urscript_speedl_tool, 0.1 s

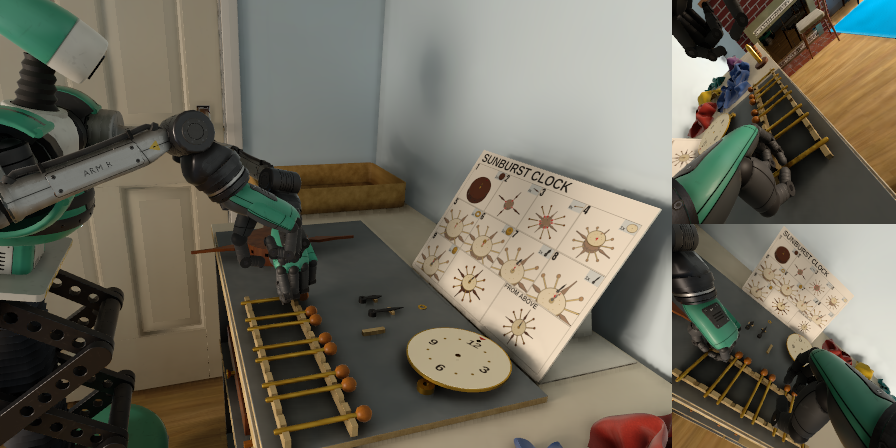R -83 293 608, -1 100 -1, 95 1 30, 8, tips 17 31 107, 18 64 108, 7 43 74, -10 40 66, -22 39 60. L -82 432 764, 0 100 1, -31 -1 95, 0, tips 18 -36 107, 19 -55 109, 6 -43 74, -10 -40 66, -21 -39 60. Base. Camera 457, 1 34 94, 100 -3 0

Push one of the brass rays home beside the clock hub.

speedl(in_tool([0.000, 0.000, 0.000, 0.00, 0.00, 0.00]), a=5) # right
rq_move(235) # right
set_thumb([0.000, 0.000, 0.000]) # right
set_index([0.000, 0.000, 0.000]) # right
set_middle([0.000, 0.000, 0.000]) # right
set_ring([0.000, 0.000, 0.000]) # right
set_little([0.000, 0.000, 0.000]) # right
speedl(in_tool([-0.002, 0.001, -0.014, 0.00, 0.00, 0.00]), a=5) # left
rq_move(255) # left
set_thumb([0.000, -0.012, 0.004]) # left
set_index([0.000, 0.000, 0.000]) # left
set_middle([0.000, 0.000, 0.000]) # left
set_ring([0.000, 0.000, 0.000]) # left
set_little([0.000, 0.000, 0.000]) # left
set_base([0.000, 0.000, 0.00])
